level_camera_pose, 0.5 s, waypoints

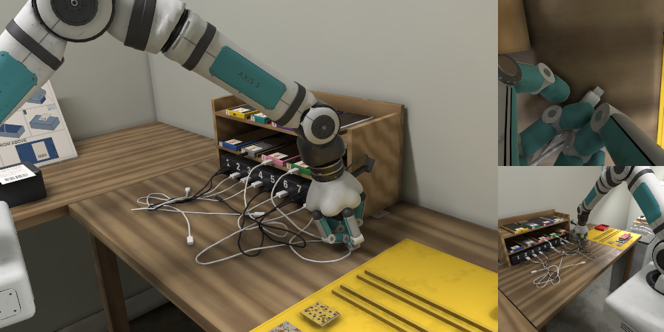R 151 463 813, 22 97 7, -32 14 -94, 23, tips 0 -30 133, -20 7 91, 9 11 130, 14 0 115, 10 -10 116. Base. Camera 459, -2 34 94, 100 7 0
R538616453522597507468514406023t500500500i500500500m500500500r500500500l500500500 B500500500

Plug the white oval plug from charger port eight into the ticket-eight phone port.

R537616454522597506465514407020i501500502m496496495r499495495l502505495
